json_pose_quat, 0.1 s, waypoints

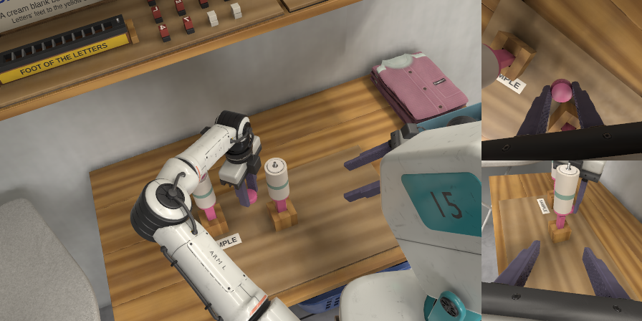R 474 87 174, 11 79 -61, 99 -14 0, 76. L 527 332 76, 0 0 -100, 90 -44 0, 37. Camera -182 209 1095, 62 11 -77, 0 -99 -14
{"right": {"position": [0.474, 0.087, 0.174], "rotation": [0.291, -0.675, -0.589, -0.335], "gripper": 0.076}, "left": {"position": [0.527, 0.332, 0.076], "rotation": [0.002, 0.848, 0.530, 0.000], "gripper": 0.037}}

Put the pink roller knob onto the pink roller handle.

{"right": {"position": [0.475, 0.087, 0.174], "rotation": [0.296, -0.672, -0.592, -0.332]}, "left": {"position": [0.528, 0.333, 0.106], "rotation": [0.001, 0.845, 0.535, 0.000], "gripper": 0.031}}
